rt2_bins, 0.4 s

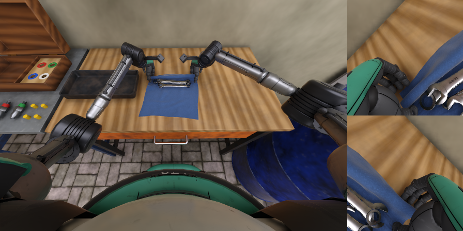R 626 -116 816, -6 -1 -100, 99 12 -6, 41, tips 15 19 124, 21 76 125, 4 76 125, -12 74 122, -27 76 109. L 626 127 816, -6 1 -100, -99 13 6, 38, tips 15 -21 125, 21 -73 125, 4 -74 125, -12 -73 122, -28 -75 109. Base. Head 0 54. Camera 120 0 1284, 48 0 -88, 0 -100 0

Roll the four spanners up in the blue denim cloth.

0 130 128 128 127 132 128 154 128 132 128 128 126 128 128 126 128 128 123 128 128 123 128 130 128 129 128 134 128 165 128 123 128 128 131 128 128 131 127 128 134 128 128 134 128 128 128 128 128 128
